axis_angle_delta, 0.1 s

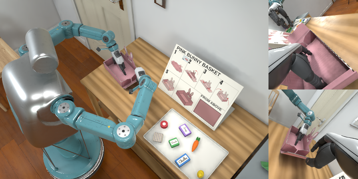R 550 -202 128, 9 34 -94, 41 84 34, 14, tips 16 26 124, 16 66 124, 6 43 73. L 551 16 11, 0 0 -100, 0 100 0, 73, tips 16 14 122, 15 -106 124, 7 -44 75. Base. Camera 109 -930 1268, 27 49 -83, 80 -59 -8

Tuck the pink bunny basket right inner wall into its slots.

right position: 0.2 -0.9 -0.3; rotation: 0.26 -0.23 0.94 9.6; gripper: 1.8; thumb: -0.1 -0.4 0.1; index: -0.1 0.6 0.1; middle: 0.0 0.0 0.1
left position: 0.0 0.1 -0.8; rotation: 0.69 0.73 -0.07 0.4; gripper: 7.1; thumb: -0.1 -0.3 0.1; index: 0.0 0.0 0.0; middle: 0.0 0.0 0.0
base: 0.0 0.0 0.0
